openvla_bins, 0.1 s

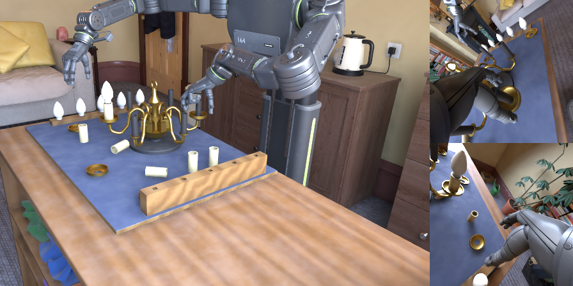R -450 -214 1280, -4 92 40, -38 35 -85, 73, tips 12 -3 105, 20 82 106, 5 82 105, -8 34 56, -18 32 50. L -53 -110 1239, -6 92 40, 96 16 -21, 70, tips 12 2 104, 20 -81 105, 5 -80 105, -9 -34 53, -18 -33 48. Base. Camera 521, 4 -92 -40

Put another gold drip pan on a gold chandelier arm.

126 143 129 128 128 128 231 128 128 128 128 128 128 128 128 128 128 128 128 128 128 128 124 122 118 128 124 126 230 128 128 128 128 128 128 128 128 128 128 128 128 128 128 129 128 128 128
